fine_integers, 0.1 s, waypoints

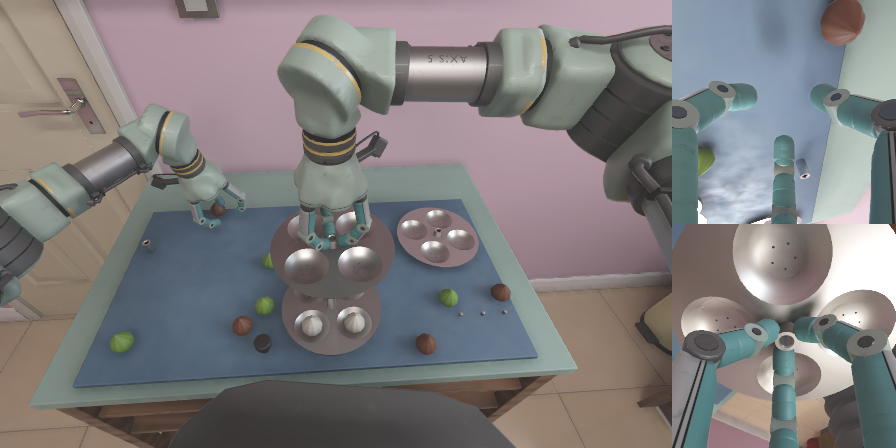R 428 35 238, 1 0 -100, -95 -32 -1, 13, tips 0 -13 147, 14 8 146, -12 7 146. L 629 298 82, 22 -12 -97, 82 56 12, 46, tips 0 31 147, 27 -15 146, -27 -16 147. Base. Camera 107 7 599, 69 5 -72, 7 -100 0
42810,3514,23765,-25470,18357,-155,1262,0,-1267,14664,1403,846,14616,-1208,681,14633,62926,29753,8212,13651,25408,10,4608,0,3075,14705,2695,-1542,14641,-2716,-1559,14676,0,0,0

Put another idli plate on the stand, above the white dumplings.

42256,3568,23659,-25506,18371,-77,0,0,-759,14419,769,507,14284,-469,325,14277,67573,34445,7370,11421,26963,337,4596,0,3084,14703,2784,-1592,14635,-2786,-1568,14660,13,5,1
